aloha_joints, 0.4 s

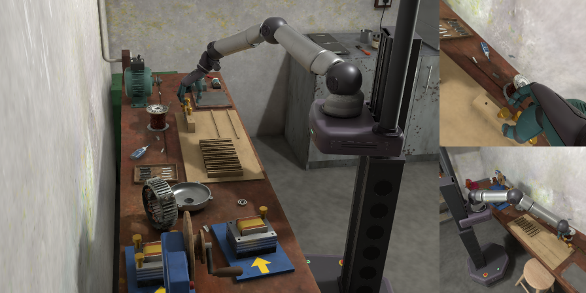R joints 50 76 7 40 34 55 -87, 600 -435 119, 0 0 -100, 94 34 0, 40, tips 15 19 125, 24 74 126, 7 74 125, -10 40 66, -21 39 59. Torso joints 736. Base. Camera 387 1650 994, 4 -89 -46, -100 -5 2
[0.881, 1.322, 0.122, 0.697, 0.595, 0.967, -1.514, 0.41, 0.015, 0.019, 0.125, 0.024, 0.074, 0.126, 0.007, 0.074, 0.125, -0.010, 0.040, 0.066, -0.021, 0.039, 0.059, 0.736, 0.000, 0.000, 0.000]

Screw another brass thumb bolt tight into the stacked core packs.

[0.879, 1.317, 0.124, 0.709, 0.596, 0.960, -1.516, 0.42, 0.015, 0.019, 0.125, 0.024, 0.074, 0.126, 0.007, 0.073, 0.125, -0.010, 0.040, 0.065, -0.022, 0.039, 0.059, 0.736, 0.000, 0.000, 0.000]
